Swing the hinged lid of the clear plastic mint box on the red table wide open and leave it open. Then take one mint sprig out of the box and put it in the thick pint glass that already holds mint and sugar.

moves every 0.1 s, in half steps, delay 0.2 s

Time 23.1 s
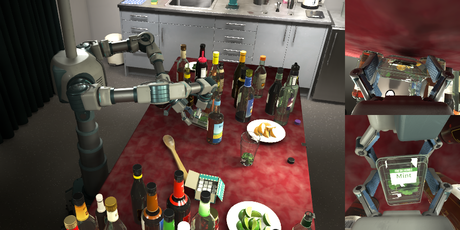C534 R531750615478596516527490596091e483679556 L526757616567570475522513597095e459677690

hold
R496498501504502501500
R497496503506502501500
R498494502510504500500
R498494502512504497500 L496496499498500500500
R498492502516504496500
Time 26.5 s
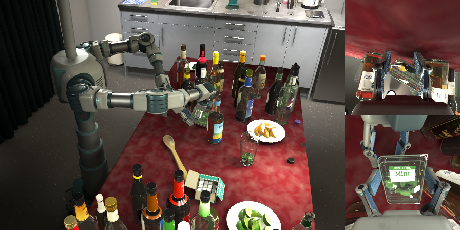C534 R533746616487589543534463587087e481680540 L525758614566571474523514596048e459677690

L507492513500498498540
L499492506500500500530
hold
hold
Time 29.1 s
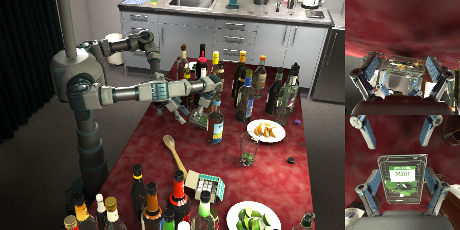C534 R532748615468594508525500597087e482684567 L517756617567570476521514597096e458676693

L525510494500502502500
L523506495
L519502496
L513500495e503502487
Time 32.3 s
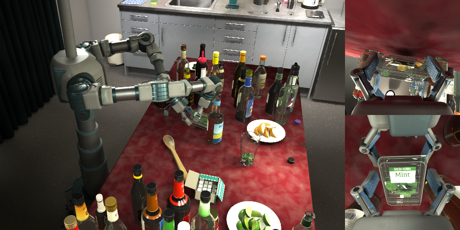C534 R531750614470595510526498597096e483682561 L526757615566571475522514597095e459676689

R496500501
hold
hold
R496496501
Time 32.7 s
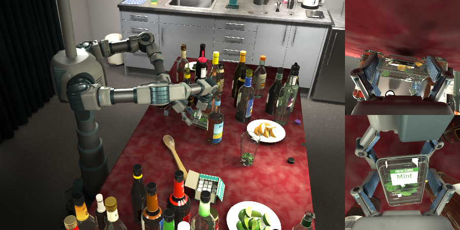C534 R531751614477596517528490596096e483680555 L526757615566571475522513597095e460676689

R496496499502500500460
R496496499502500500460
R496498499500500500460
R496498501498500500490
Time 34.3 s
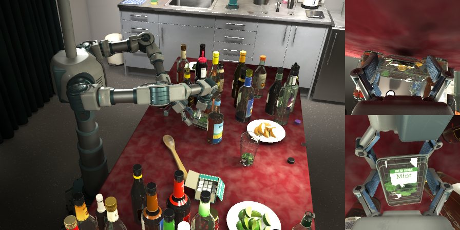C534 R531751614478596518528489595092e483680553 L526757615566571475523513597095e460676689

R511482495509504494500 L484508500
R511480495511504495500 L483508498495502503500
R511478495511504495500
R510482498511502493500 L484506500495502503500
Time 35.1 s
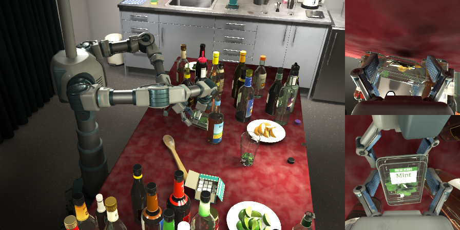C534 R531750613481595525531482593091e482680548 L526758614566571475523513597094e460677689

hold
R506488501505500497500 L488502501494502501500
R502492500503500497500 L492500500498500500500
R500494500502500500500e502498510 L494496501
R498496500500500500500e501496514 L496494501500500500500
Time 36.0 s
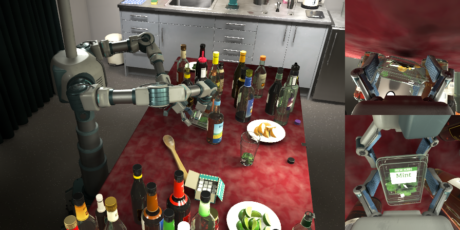C534 R531750613481595525530482594091e482678548 L525758614565571475522513597096e460676689

L498494502
L499492504
L498490502
L498492502
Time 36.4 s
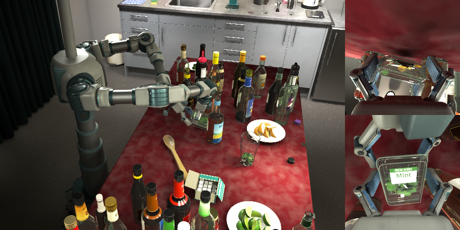C534 R531750613481595525530482593091e482678548 L526757614565571475522513597096e459676689

hold
hold
L497496503500500500460
L497496503500500500460
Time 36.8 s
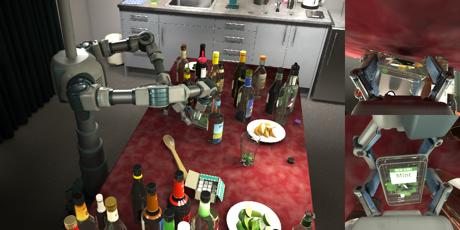C534 R531750613481595525530482593091e482678548 L526756614565571475522513597096e459675689

L498498502500500500490
L498498502500500500490
L498498502500500500490
hold
hold
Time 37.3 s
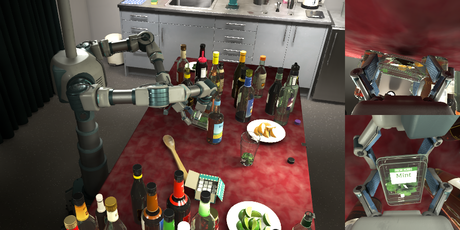C534 R531750613481595525531482593091e482678548 L526756614565571475523513597095e459675689

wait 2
R500494500500500500500 L494500501
R502492500 L492502500500502500500
R506490499502500498500 L488504501e501500496
R508488498503500497500 L485508499498504502500
R509486496505500495500 L483508498
R511484495 L481510498497504505500
R514482497507500494500 L481510498495504505500
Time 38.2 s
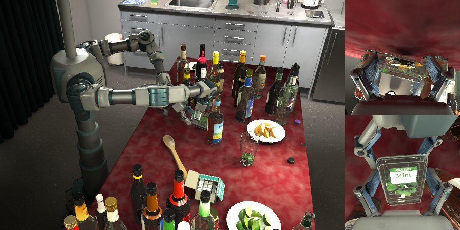C534 R531750613482595525531481593091e482678548 L526756615566571475523513597094e459675689

R514480497511502493500 L479510499493504506500
L479510497491504506500
R516480496511500493500
L479508499491504506500
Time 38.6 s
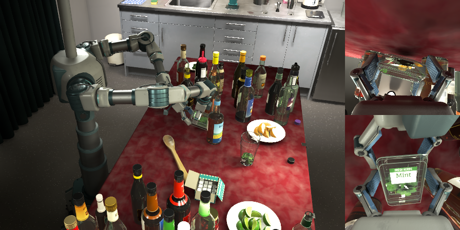C534 R531750613482595527531480593091e482678546 L526757614565571474523514596095e459675689

hold
L479508499
R512482499 L481508498495502503500
hold
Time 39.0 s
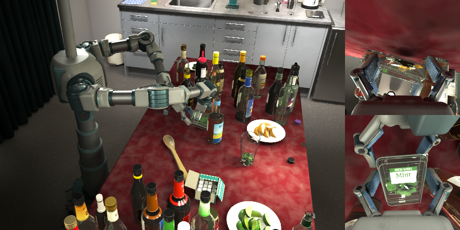C534 R532750613482594528531478593091e482679546 L525757614564571473523516596094e459675690

L481508498
hold
R510484500 L484506500497502503500
R506486501503502497500 L485504499
R504490499 L489502498498502502500
R500494500502500498500 L492500500
R498498500500500500500 L494498501500500500500
R496498501500500500510 L496498501
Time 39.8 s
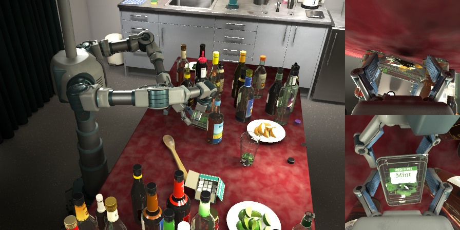C534 R532750613482594529531478593091e482679546 L525757614565571473524515596094e459675690

hold
R496498501500500500500
L498496500
R498498500
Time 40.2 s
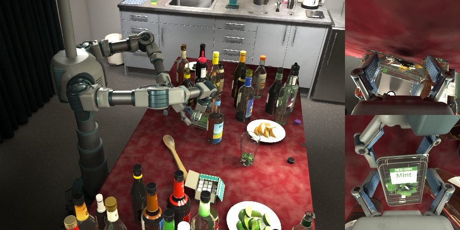C534 R532750613482594528531478593096e482679546 L525757614565571473524515596094e459676690

R502498500
R504500501
R506500501
R506500499
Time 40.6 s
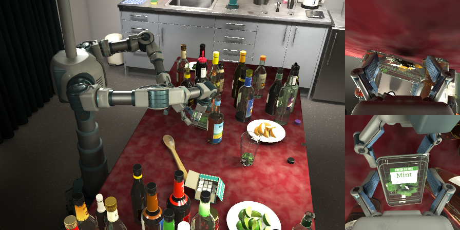C534 R532750612482594528531478593096e482680546 L525757614564571473524515596094e459675690

hold
hold
R496496501500500500460
R496496501500500500460
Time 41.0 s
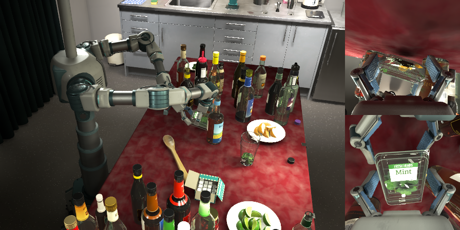C534 R534751612482594528530478593096e482680547 L525757614564571473524515596094e459675690

R496498501500500500460
R496500501498500500490
R496500501498500500490
R496500501500500500490
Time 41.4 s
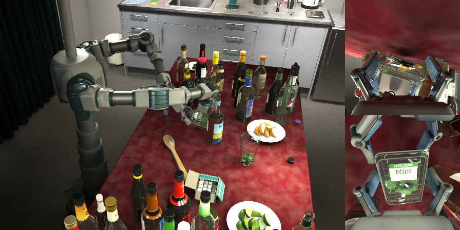C534 R534751612482594528531478593092e482680547 L525757614564571473523516596094e459676690

hold
hold
hold
hold
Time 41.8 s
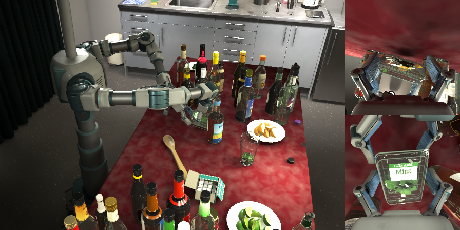C534 R534751612482594529531478593092e482680547 L525757614564571473524516596094e459676690

hold
L497496503
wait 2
L497494503502500500510
hold
R496496501498500500500 L494494501500500502500
R494490501497500503500 L490494502497498505500
R494484501497498505500 L488492503497498505500
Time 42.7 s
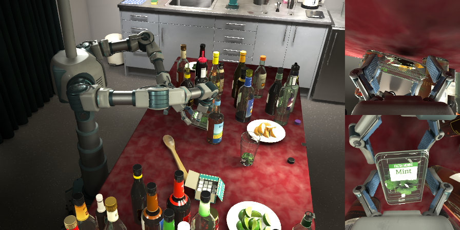C534 R534751612482594528530478593092e482680547 L525756614564572473523515596096e459675690

R492478502497498507500 L489488505497498503500
R490474502497498507500 L487484505499498496500
R490472502495496507500 L487480505501496485500
R491470504496496509500 L489478507502496473500e499522515
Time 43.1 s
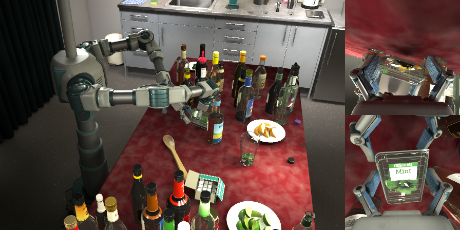C534 R533747612478594526531481593091e482679549 L523754615564572473522517596096e459674691

R493470504496496509500 L491474506502496465500e499526515
R493474504495496507490 L493474504500496465500e502528510
R490476502495496507490 L492476502499496469500
R490474502495498507490 L494472501498496472500
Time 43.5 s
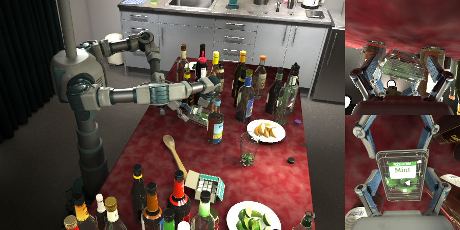C534 R532742613471593522529486595087e482678554 L522750615579557476522511597096e458678694

R490478502495498507490 L492476502498498474500
R492480502497498505490 L494478501499498478500
R495486503497498505500 L496484501498500482500
R494490501 L498488498497500488500
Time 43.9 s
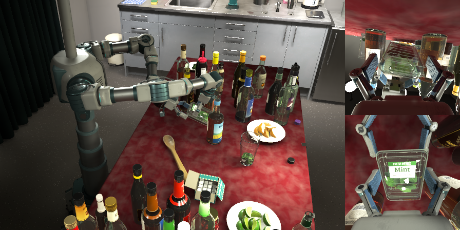C534 R531738613466592519528490595087e482677557 L521745616588541477522508597096e458682696

hold
hold
hold
hold
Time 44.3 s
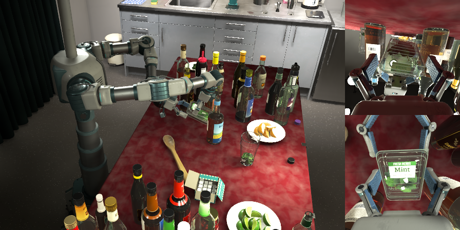C534 R530737614465592518528492596087e482677559 L521744615590536477522508597096e458684696

hold
R496498501 L498498500
hold
hold
R496496501
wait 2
L500500500502500502500
L502500502504502501500e502492491
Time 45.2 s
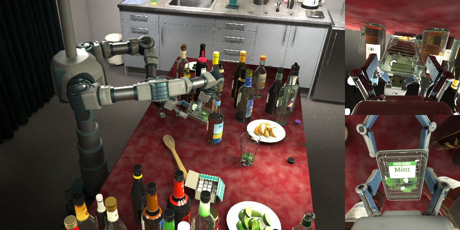C534 R531737613465592518528492596087e482678559 L521744615590536477522508597096e458684696

L504500501504502501500
L506502501504502501500
L510502498
L512500497502500500500
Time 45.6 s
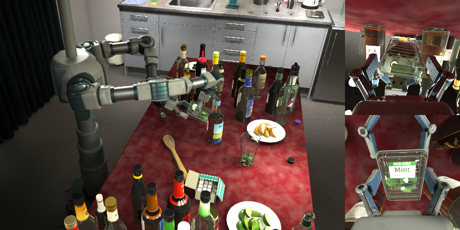C534 R531737614465592518528491596087e482677559 L522745615590538477523506597096e459683694

L508500498502500500500
L506498499
L504494499502502500500
L502492498
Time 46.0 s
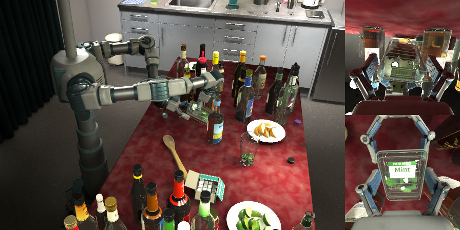C534 R531737614465592518528491596087e482677559 L525745615590538477523504597096e459683693

L500490498
L500490498502500498500
hold
hold
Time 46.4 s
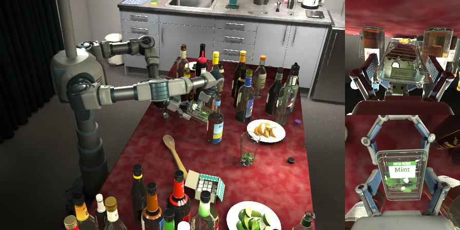C534 R531737613465592519528491596087e482677559 L525745615589538477524503597096e459683693

L498498500
L497502503500500500500
L497500505
hold
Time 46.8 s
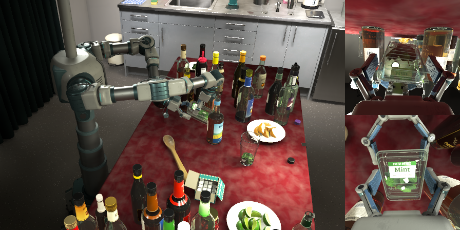C534 R531737613465592519528491596087e482677559 L525745615590538477523503597096e459683693

L498496502
L498494502498500500500
L498492502
L498492500498500500500
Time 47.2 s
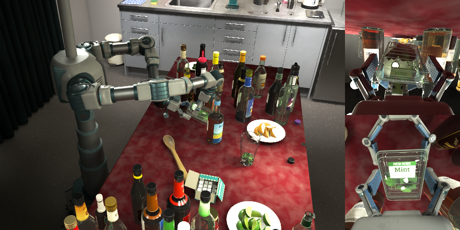C534 R531737614465592518528492596087e482677559 L525745615590538477523503597096e459683693

L500492500496498501500
L500490500494498501500e501498496
L500490500494498499500
L500490500494498499500
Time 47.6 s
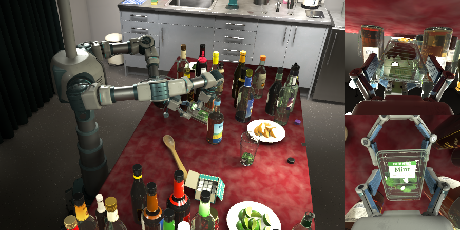C534 R531737614465592518528491596087e482677559 L526744615590538477522506597096e459683694

L498494500496498501500
L498494500
hold
hold
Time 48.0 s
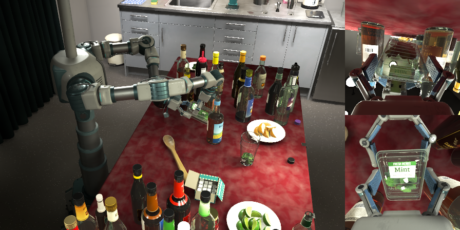C534 R531737614465592518528492596087e482677559 L526744615590538477521509597096e459683694

L496494501
L497492503
L495490503498498500500
L492490502
L494490501498500498500
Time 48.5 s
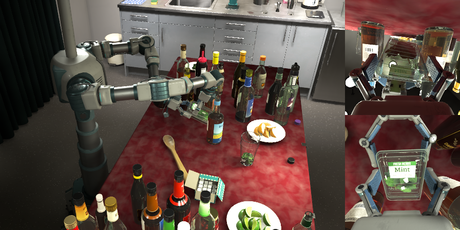C534 R530737614464592519528491596087e482677559 L526743615590538477521510597096e459683694

L494492501498500498500
hold
hold
L494494501500500500490
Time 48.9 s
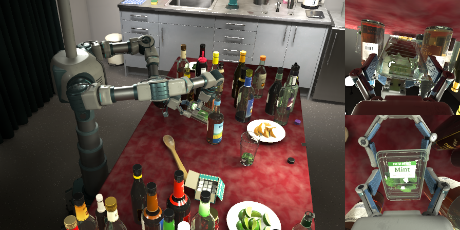C534 R530737614464592519528491596087e482677559 L525743615590538477520511597096e459683694

L496494501500500500490
L496494501500500500490
hold
hold
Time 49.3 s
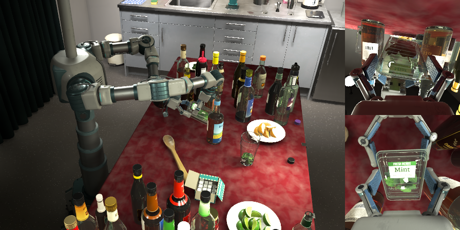C534 R530737614464591519528491596087e482677559 L525742615590538477520511597095e459683694

hold
R496496501500500500500
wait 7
R496496499500500500510
hold
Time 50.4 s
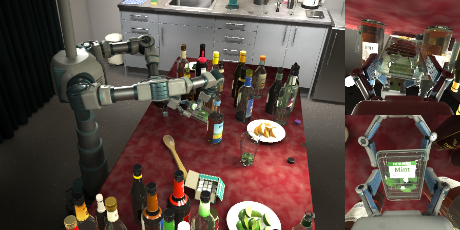C534 R530736614464591519528491596087e482678560 L525742615590538477520511597095e459682695

hold
R494496501
R494498501
R496502501503502497500
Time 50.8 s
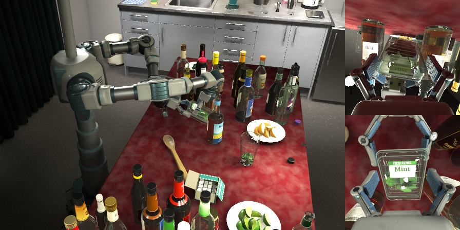C534 R530736614464591519528491596096e482678560 L525742615590538477520511597095e459682695

R496506501507504496500
R494504501510506498500
R492502502508504498500
R494502499508504498500
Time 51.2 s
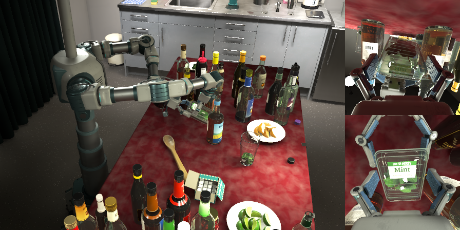C534 R530738614466591524530487594096e482678556 L525742615590538477520511597095e459682695

R496500499506502499500
R496500499
hold
hold
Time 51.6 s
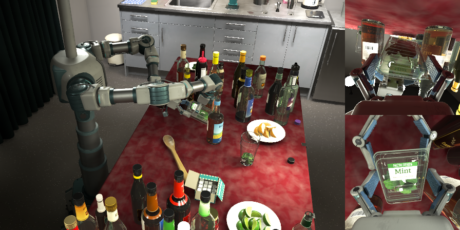C534 R530739614467590528531483593096e482678552 L525742615590538477520511597095e459682695

R496496501500500500460
R496496501500500500460
R496496501500500500460
R496496501500500498490
